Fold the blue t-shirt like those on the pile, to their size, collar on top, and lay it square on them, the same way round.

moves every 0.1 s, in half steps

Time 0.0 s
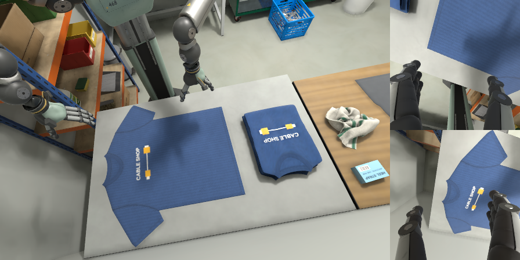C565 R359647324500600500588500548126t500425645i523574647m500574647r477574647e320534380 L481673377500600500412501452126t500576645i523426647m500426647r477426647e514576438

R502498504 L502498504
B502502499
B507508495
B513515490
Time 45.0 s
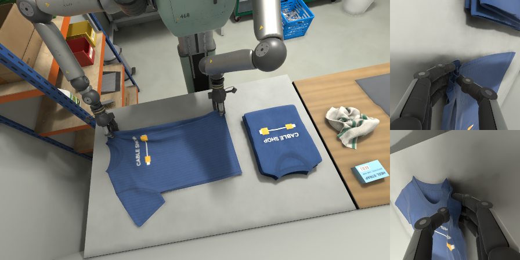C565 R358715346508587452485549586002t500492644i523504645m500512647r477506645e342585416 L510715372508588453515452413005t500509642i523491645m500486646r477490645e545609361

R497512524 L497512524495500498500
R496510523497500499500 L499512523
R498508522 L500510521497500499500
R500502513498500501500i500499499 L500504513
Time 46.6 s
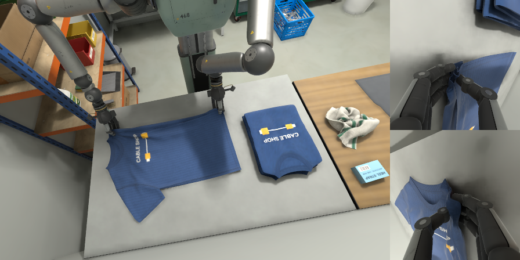C565 R357718350509586451485550585002t500492644i523503644m500512647r477506645e342585416 L509718376509587451514450414005t500509642i523491645m500486646r477490645e538615363

R501498502t500489501i500516503m500507500r500513502 Lt500511502i500489501m500494500r500490501
Rt500481501i500522502m500514499r500518501 Lt500518502i500484501m500488500r500484501
Rt500480502m500515500r500518501 Lt500518502i500485501m500487500r500486501
Rt500486501 Lt500512501m500491500r500491501
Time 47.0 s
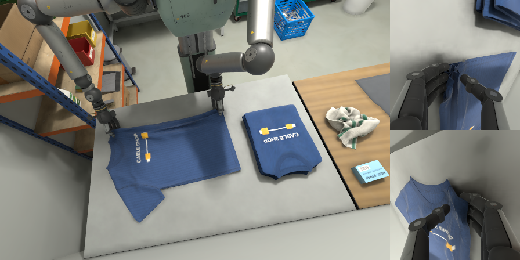C565 R357718350508587451485550585026t500478645i523521646m500522646r477521646e342585416 L509718376509587451514450415027t500522644i523478646m500477646r477477646e538615363

Rt500493500i500505500m500505500r500506500
hold
hold
R500496512503500501500 L500498512503500501500e496494497
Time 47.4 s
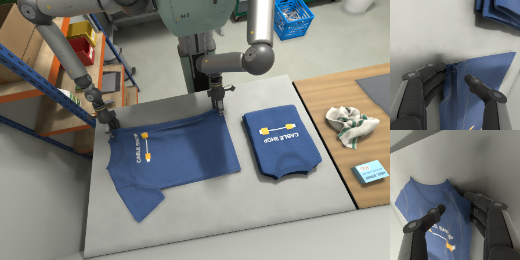C565 R357718350508587451485550585037t500472645i523526646m500527646r477527646e342585416 L509718376509587451514450415037t500528645i523473646m500473646r477474647e538615363

R497494520507500501500 L497498520506500503500e499492498
R497494524510500501500 L497494524508500502500e502488495
R498492526510500501500 L498492526512500500500e501480493
R499488523513500502500 L499490523513500502500e502472492
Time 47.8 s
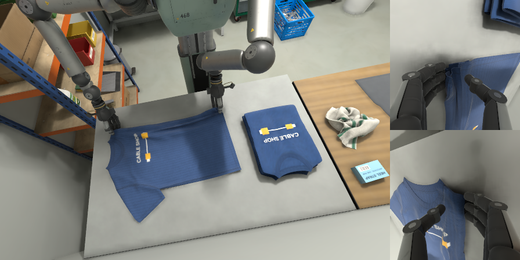C565 R356717356507590457485543589038t500472645i523526646m500527646r477527646e342583418 L508717382507590458515457411037t500528645i523473646m500473646r477474647e537612362

R499486519513500502500 L499488519513500502500e510470490
R500484512513500502500 L500484513514500501500e524470489
R500478509515500503500 L500478509515500503500e535466490
R501468506515500503500 L501470506515500503500e541464491
